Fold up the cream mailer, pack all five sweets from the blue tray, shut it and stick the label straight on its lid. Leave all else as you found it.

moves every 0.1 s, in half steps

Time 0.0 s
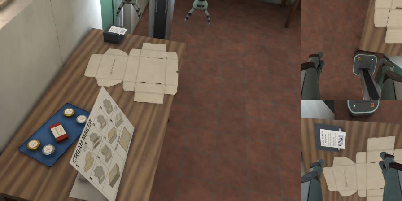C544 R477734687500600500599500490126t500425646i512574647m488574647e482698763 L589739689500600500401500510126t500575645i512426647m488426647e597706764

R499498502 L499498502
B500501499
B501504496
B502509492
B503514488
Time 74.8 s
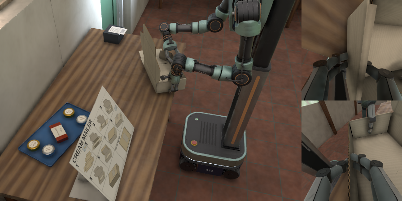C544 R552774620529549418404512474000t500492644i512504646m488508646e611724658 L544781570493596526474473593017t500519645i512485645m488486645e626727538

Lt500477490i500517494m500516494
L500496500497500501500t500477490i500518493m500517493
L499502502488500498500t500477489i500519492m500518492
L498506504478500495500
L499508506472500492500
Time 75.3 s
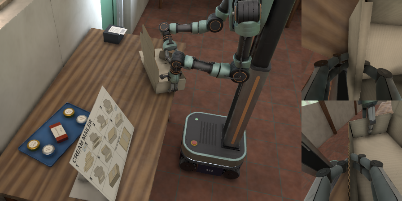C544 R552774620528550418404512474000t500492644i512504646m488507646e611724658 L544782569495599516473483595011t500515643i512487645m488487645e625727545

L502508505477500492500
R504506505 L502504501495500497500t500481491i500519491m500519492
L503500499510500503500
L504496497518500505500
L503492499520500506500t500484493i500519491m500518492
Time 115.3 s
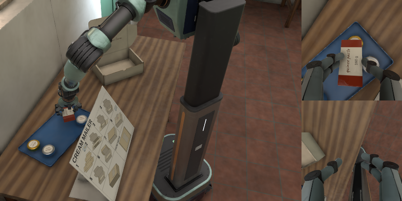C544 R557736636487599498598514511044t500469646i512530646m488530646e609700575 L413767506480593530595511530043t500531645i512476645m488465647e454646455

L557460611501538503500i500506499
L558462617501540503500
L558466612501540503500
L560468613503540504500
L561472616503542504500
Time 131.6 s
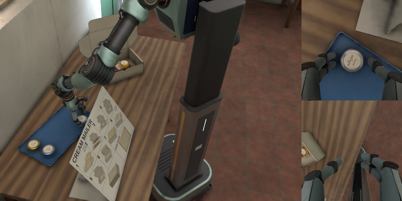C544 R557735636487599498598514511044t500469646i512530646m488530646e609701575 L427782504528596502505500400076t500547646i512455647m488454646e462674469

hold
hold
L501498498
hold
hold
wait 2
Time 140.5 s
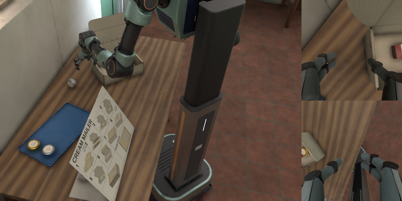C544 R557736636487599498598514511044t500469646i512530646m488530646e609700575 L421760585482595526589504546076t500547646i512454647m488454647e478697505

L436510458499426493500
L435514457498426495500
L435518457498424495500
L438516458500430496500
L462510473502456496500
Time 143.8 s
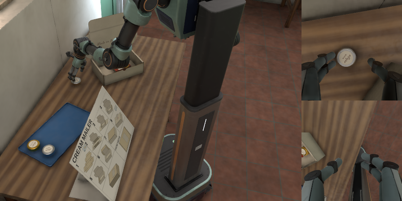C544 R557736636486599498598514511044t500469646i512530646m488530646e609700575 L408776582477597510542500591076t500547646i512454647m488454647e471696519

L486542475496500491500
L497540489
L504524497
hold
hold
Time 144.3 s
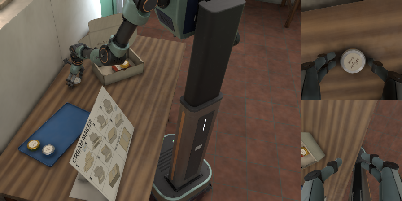C544 R557736636487599498598514511044t500469646i512530646m488530646e609700575 L406784579481598509542500591076t500547646i512454647m488454647e468694522

hold
Lt500496500i500504500m500504500
Li500505500m500505500
Lt500496500i500505500m500505500
Lt500496500i500505500m500505500
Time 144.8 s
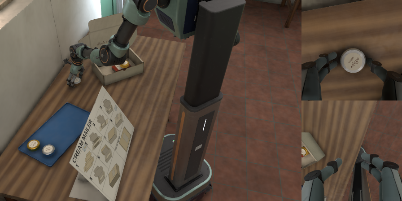C544 R557736636487599498598514511044t500469646i512530646m488530646e609700575 L406784579481598509542500591068t500543646i512458647m488458647e469694522

Lt500496500i500505500m500505500
Lt500495500i500505500m500505500
Lt500495500i500505500m500505500
Lt500495500i500505500m500505500
Lt500495500i500505500m500505500
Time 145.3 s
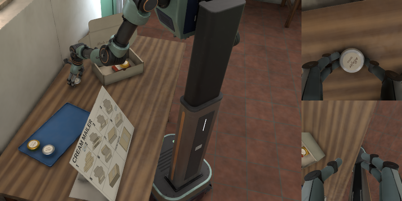C544 R557736636487599498598514511044t500469646i512530646m488530646e609700575 L406784579481598509542500591055t500537646i512465647m488465647e469694522

Lt500495500i500505500m500505500
Lt500497500i500502500m500502500
Lt500492498i500506499m500506499
Lt500486497i500510498m500510498
Lt500484496i500512497m500512497
Lt500484496i500513497m500513497
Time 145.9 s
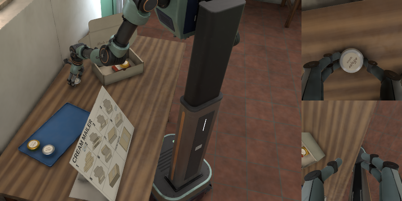C544 R557736636487599498598514511044t500469646i512530646m488530646e609700575 L406784579481598508542500591049t500533645i512467646m488468646e469694522

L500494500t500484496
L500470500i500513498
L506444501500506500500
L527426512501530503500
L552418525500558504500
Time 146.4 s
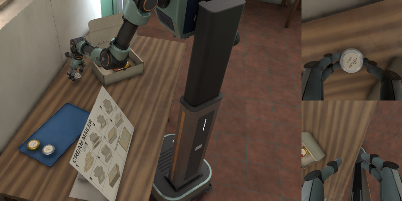C544 R557736636487599498598514511044t500469646i512530646m488530646e609700575 L409772581481598511555501584048t500533645i512468646m488468646e470695517

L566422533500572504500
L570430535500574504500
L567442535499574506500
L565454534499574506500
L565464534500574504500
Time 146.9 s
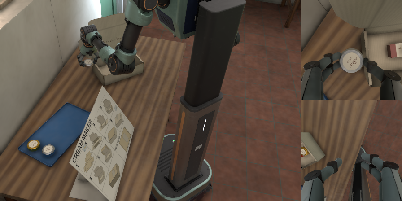C544 R557736636487599498598514511044t500469646i512530646m488530646e609700575 L427757590487597522595506531048t500533645i512468646m488468646e479698512

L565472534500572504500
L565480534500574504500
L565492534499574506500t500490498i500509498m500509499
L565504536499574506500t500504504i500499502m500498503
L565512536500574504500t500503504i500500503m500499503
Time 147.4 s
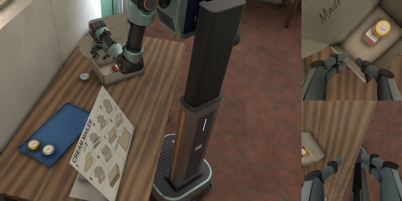C544 R557736636487599498598514511044t500469646i512530646m488530646e609700575 L444755600498597526593511466021t500518644i512480645m488480646e488700518

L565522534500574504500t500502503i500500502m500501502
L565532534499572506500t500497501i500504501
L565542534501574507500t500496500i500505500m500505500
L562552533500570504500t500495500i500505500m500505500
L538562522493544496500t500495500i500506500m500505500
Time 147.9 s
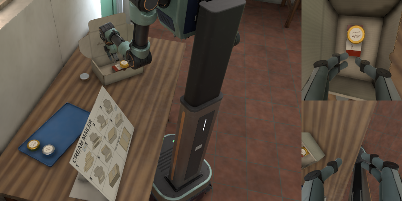C544 R557736636486599498598514511044t500469646i512530646m488530646e609700575 L461766609510597522555513417013t500515645i512485647m488485647e497700528

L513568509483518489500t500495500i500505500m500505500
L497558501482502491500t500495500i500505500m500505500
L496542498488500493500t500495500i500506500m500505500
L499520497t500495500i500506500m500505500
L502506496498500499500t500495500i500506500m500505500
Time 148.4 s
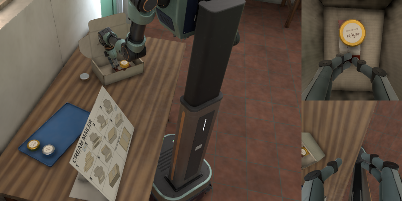C544 R557736636487599498598514511044t500469646i512530646m488530646e609700575 L461778610517598511552500415000t500508645i512493647m488492647e491697538

Lt500498500i500502500m500503500
Lt500494498i500505498m500505498
L500494500t500492496i500507497m500506497
L500478500505500503500t500504500i500496500m500495500
L501458498512500507500t500527502i500480502m500478502
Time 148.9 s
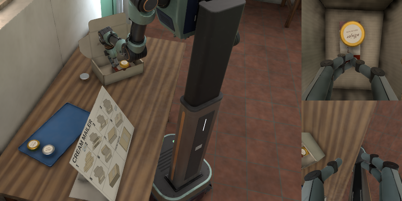C544 R557736636487599498598514511044t500469646i512530646m488530646e609700575 L461775610516598513552503415000t500507645i512494646m488493646e492698537

L503438495519500512500t500539501i500465501m500463501
L498426490520498513500m500469501
L466440471512494507500t500521499i500475499m500477499
L429462449502490501500
L407476440496488498500i500492499
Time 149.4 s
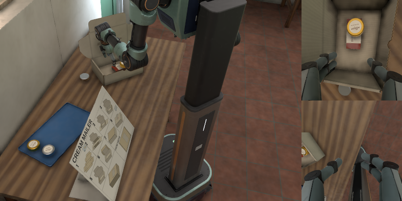C544 R557736636486599498598514511044t500469646i512530646m488530646e609700575 L452761603509597523556514418073t500546646i512456647m488455647e493700525

L404482438495486497500
L406486439495482497500
L407492440493480496500
L409506445493478496500
L410522457490474497500
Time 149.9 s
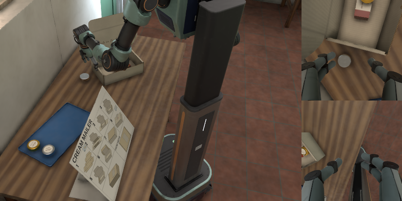C544 R557735636486599498598514511044t500469646i512530646m488530646e609700575 L427761588508598519570508429076t500547646i512454647m488454647e472696515

L428548482486472497500
L446568508484472496500
L474554516488480496500
L494522508
hold
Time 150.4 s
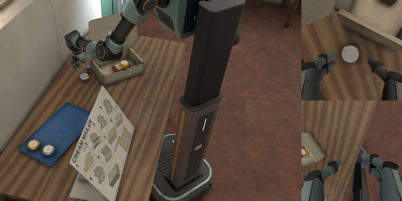C544 R557736636487599498598514511044t500469646i512530646m488530646e609700575 L417772588509599511581499441076t500547646i512454647m488454647e464692526

hold
hold
hold
L496530507
L493558512
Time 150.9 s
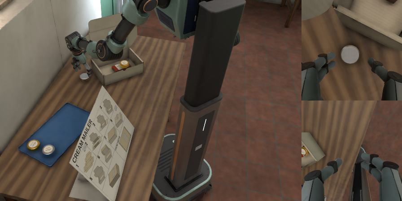C544 R557736636487599498598514511044t500469646i512530646m488530646e609700575 L416776589509599511581499441076t500547646i512454647m488454647e464691528

L497560510
L501542503
L501524498
L502506496501500503500
hold
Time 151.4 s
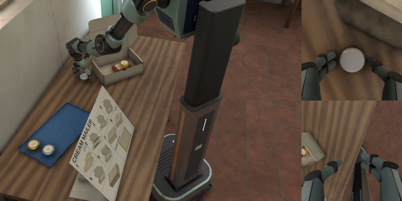C544 R557736636487599498598514511044t500469646i512530646m488530646e609700575 L416784589508599511581500441076t500547646i512454647m488454647e463689535

hold
Lt500496500i500504500m500504500
Lt500495500i500505500m500505500
Li500505500
Lt500496500i500505500m500505500
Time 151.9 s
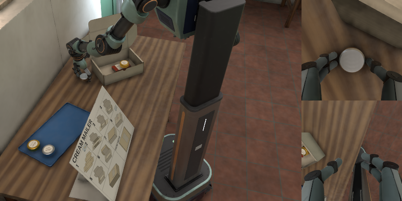C544 R557736636487599498598514511044t500469646i512530646m488530646e609700575 L416784590508599511581500441067t500543646i512459647m488458647e463689535

Lt500496500i500505500m500505500
Lt500495500i500505500m500505500
Lt500495500i500505500m500505500
Lt500495500i500505500m500505500
Lt500495500i500505500m500505500
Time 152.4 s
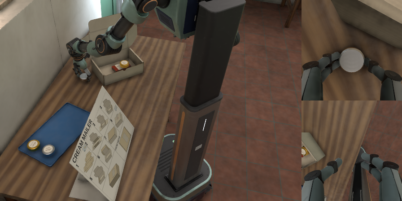C544 R557736636487599498598514511044t500469646i512530646m488530646e609700575 L416784590508599511581500441054t500536646i512465647m488466647e463689535

Lt500499500i500505500m500505500
Li500500499m500505500
Lt500495499i500503499m500503499
Lt500485497i500509498m500508498
Lt500477494i500516497m500513497
Lt500477493i500518496m500516496
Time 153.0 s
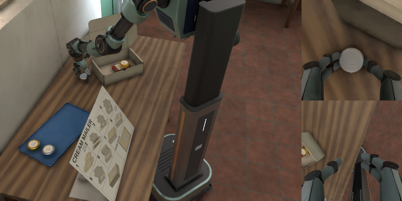C544 R557736636487599498598514511044t500469646i512530646m488530646e609700575 L416784590508599511581500441048t500533645i512467646m488468646e463689535

L502496501t500477494i500519496m500518496
L500488500i500519496
L501478498t500479494
L501466498
L503460499
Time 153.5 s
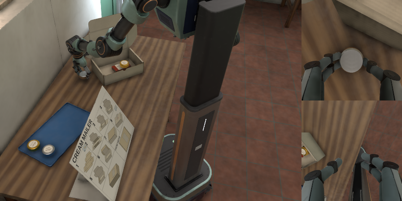C544 R557736636487599498598514511044t500469646i512530646m488530646e609700575 L416779590508599511581500441046t500532645i512468646m488470646e464690532

L502472496
L501488498
hold
hold
L503498499
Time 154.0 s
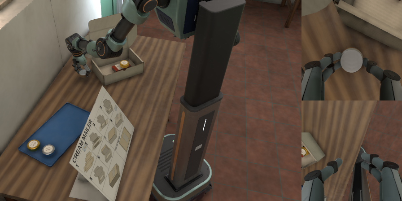C544 R557736636487599498598514511044t500469646i512530646m488530646e609700575 L416777590508599511581500441045t500532645i512469646m488471646e464691531

L505492498
L520464501504504502500t500482495i500515497m500514497
L535432503505510503500t500483496i500513497m500513497
L546414506507514504500t500484496m500512497
L555412511508518506500i500512497
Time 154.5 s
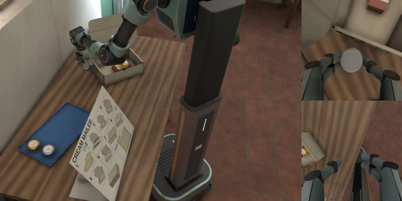C544 R557735636487599498598514511044t500469646i512530646m488530646e609700575 L423764591506599515576505435045t500532645i512469646m488471646e469694523

L566424521510522507500t500485496m500511497
L576444531510526507500
L579484535509528509500
L581526536507528508500
L571558528503524506500
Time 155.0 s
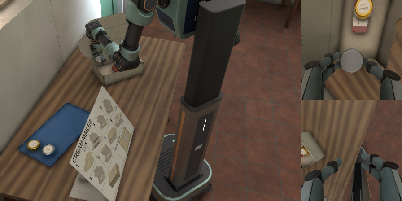C544 R557736636487599498598514511044t500469646i512530646m488530646e609700575 L442759599503598521558515420045t500532645i512469646m488471646e484699521

L563574522503520504500
L540586514495514497500
L515590506482506491500
L499578502480500487500i500511498
L497552501485498490500
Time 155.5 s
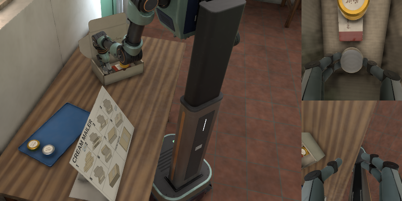C544 R557736636487599498598514511044t500469646i512530646m488530646e609700575 L449781602510599510552503415045t500532645i512469646m488471646e487698532

L499528497489500494500t500486497
hold
L504498497500500500500
hold
Lm500510498
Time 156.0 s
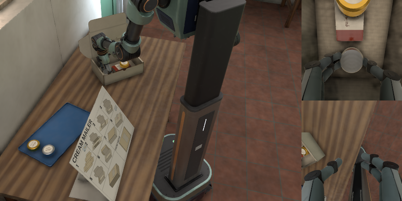C544 R557736636486599498598514511044t500469646i512530646m488530646e609700575 L449783602512599507552500415045t500532645i512469646m488471646e484697536

Lt500493499i500505499m500505499
Lt500501500i500499500m500499500
Lt500502500i500498500m500498500
Lt500502500i500497500m500497500
Lt500503500i500497500m500497500
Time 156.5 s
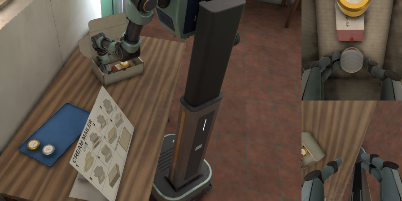C544 R557736636487599498598514511044t500469646i512530646m488530646e609700575 L449783602512599507552500415051t500535645i512466646m488468646e484697536

Lt500508500i500492500m500491500
Lt500512500i500488500m500487500
hold
hold
Lm500497500
hold
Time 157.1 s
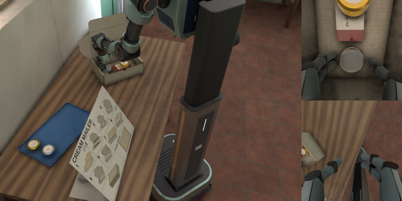C544 R557736636486599498598514511044t500469646i512530646m488530646e609700575 L449783602512599507552500415076t500547645i512454646m488454646e484697536

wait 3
L501490498504500502500
L501474498507500504500
L502450496513500509500
L503426495520500513500
L494414472519492510500
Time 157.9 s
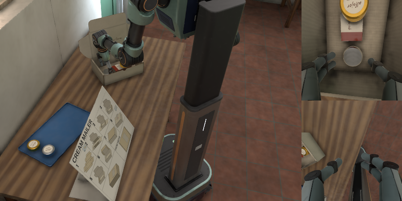C544 R557736636487599498598514511044t500469646i512530646m488530646e609700575 L449774602506598516552511415076t500547645i512454646m488454646e489699528

L479410437512480499500
L467418408506470492500
L458432394504464488500
L453450387502462488500
L451466382501460489500
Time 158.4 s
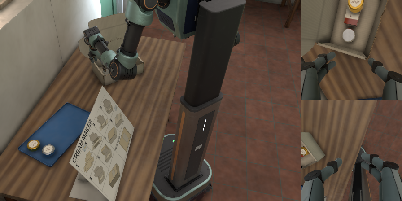C544 R557736636486599498598514511044t500469646i512530646m488530646e609700575 L440755580505597524573513432076t500547645i512454646m488454646e479696498

L450480381502458492500
L450494381502456492500
L448506380502456492500
L449516383502456492500
L451524384503456495500
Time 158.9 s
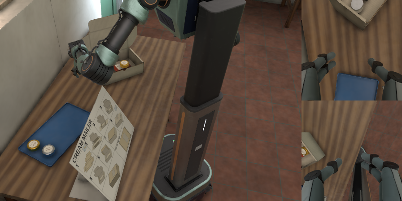C544 R557735636486599498598514511044t500469646i512530646m488530646e609700575 L426754549502596527594508466076t500547645i512454646m488454646e458670467

L451530382502454496500
L454532385502454496500
L456532386502454496500
L456534382501452498500
L459534384503452499500
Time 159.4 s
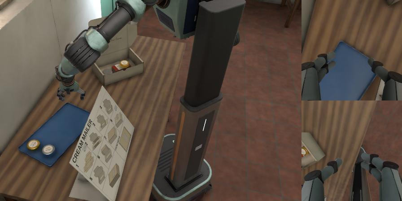C544 R557735636487599498598514511044t500469646i512530646m488530646e609700575 L413763518493596527600505508076t500547645i512454646m488454646e450649459

L462532383503452499500
L463530381503452499500
L465526378503448499500
L470522376502446501500
L476514374504446502500
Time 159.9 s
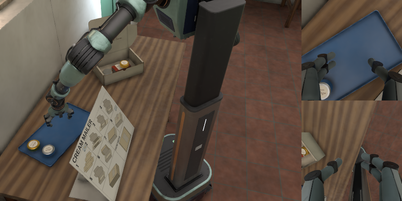C544 R557735635487599498598514511044t500469646i512530646m488530646e609700575 L403771487483595525586503551076t500547645i512454646m488454646e455649456

L478506371504444502500
L480494370506442501500
L487486375506442501500
L493484406504456502500
L497490458501478503500
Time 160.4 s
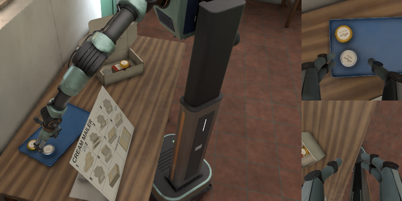C544 R557735635487599498598514511044t500469646i512530646m488530646e609700575 L398770455472594518553500585076t500547645i512454646m488454646e458649453

hold
hold
hold
hold
L496528503
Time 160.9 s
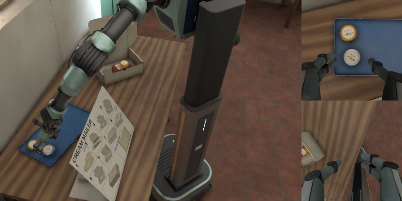C544 R557735636487599498598514511044t500469646i512530646m488530646e609700575 L398770454470594517550500586076t500547645i512454646m488454646e458648452

L494556503
L497562505
L501544503500500500500
L504526502
hold
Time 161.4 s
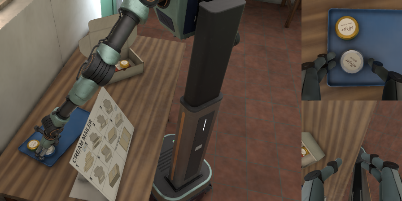C544 R557735635487599498598514511044t500469646i512530646m488530646e609700575 L397782455471594517550500586076t500547645i512454646m488454646e463666461

hold
hold
hold
hold
Lt500495500i500505500m500505500
hold
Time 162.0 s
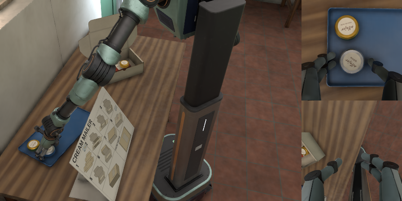C544 R557735635487599498598514511044t500469646i512530646m488530646e609700575 L397783455471594517550500586074t500546645i512455646m488455647e463667461

Lt500495500i500505500m500505500
Lt500495500i500505500m500505500
Lt500495500i500505500m500505500
Lt500495500i500505500m500505500
Lt500495500i500505500m500505500
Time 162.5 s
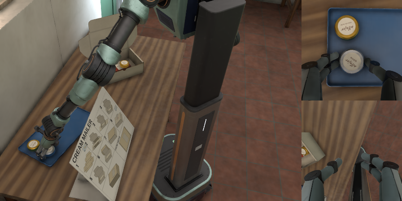C544 R557735635487599498598514511044t500469646i512530646m488530646e609700575 L397783455470594517550500586059t500538645i512463646m488463647e463667461

Lt500495500i500505500m500505500
Lt500495500i500505500m500505500
Lt500501500i500505500m500500501
Lt500497500i500502500m500502500
Lt500491498i500505499m500507499
Lt500485497i500509498m500511498
Lt500485497i500510498m500511498
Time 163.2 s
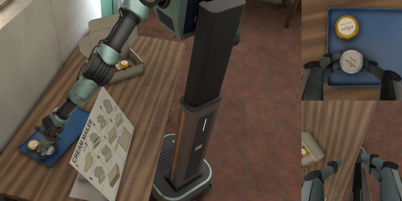C544 R557735635487599498598514511044t500469646i512530646m488530646e609700575 L397783455471594517550500586050t500534645i512467646m488467647e463667461

Lt500485497i500512498m500512498
L500492500t500485497
L500482500m500512498
L501470498
L503460499
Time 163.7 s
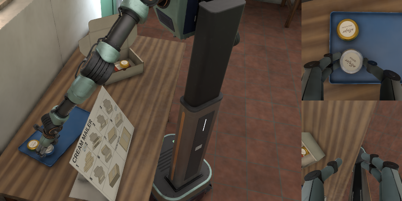C544 R557735635487599498598514511044t500469646i512530646m488530646e609700575 L397779455470594517550500586048t500533645i512468646m488467647e463663458

L504466502
L504482502
hold
hold
L507488551500512500500
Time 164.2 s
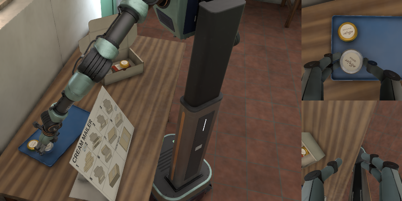C544 R557735635487599498598514511044t500469646i512530646m488530646e609700575 L397776456471594517551500586048t500533645i512468646m488467647e461657455

L515478601502524501500
L521472624502528501500
L524474626502530501500
L523474623502530501500
L523474619502530501500
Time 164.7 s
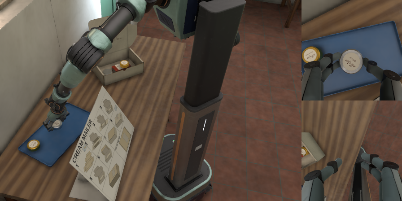C544 R557736636487599498598514511044t500469646i512530646m488530646e609700575 L402769487475594525571500570048t500533645i512468646m488467647e455647455

L524474617502530501500
L528474619501532503500
L532472623501534503500
L534472620501536503500
L536472621502536501500
